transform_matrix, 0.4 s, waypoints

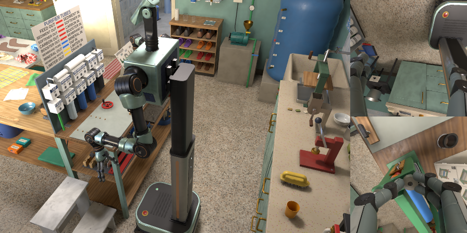R 480 -636 223, 0 0 -100, 95 -33 0, 14, tips 0 -15 144, 12 15 146, -12 16 147. L 224 312 77, -36 17 -92, -5 -99 -16, 126, tips 0 75 145, 12 -74 147, -12 -74 147. Base. Camera -484 1157 1293, 27 -74 -62, -94 -34 -1
right matrix: 0.326 0.945 0.001 0.480 0.945 -0.326 -0.002 -0.636 -0.002 0.001 -1.000 0.223; gripper: 0.014; thumb: 0.000 -0.015 0.144; index: 0.012 0.015 0.146; middle: -0.012 0.016 0.147
left matrix: 0.930 -0.053 -0.363 0.224 0.009 -0.986 0.167 0.312 -0.367 -0.159 -0.917 0.077; gripper: 0.126; thumb: 0.000 0.075 0.145; index: 0.012 -0.074 0.147; middle: -0.012 -0.074 0.147
base: 0.000 0.000 0.000

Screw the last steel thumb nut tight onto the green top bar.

right matrix: 0.357 0.934 -0.001 0.480 0.934 -0.357 -0.005 -0.637 -0.005 0.001 -1.000 0.223; gripper: 0.000; thumb: 0.000 0.014 0.128; index: 0.012 -0.006 0.136; middle: -0.012 -0.010 0.135
left matrix: 0.932 -0.052 -0.358 0.223 0.010 -0.986 0.167 0.312 -0.361 -0.159 -0.919 0.077
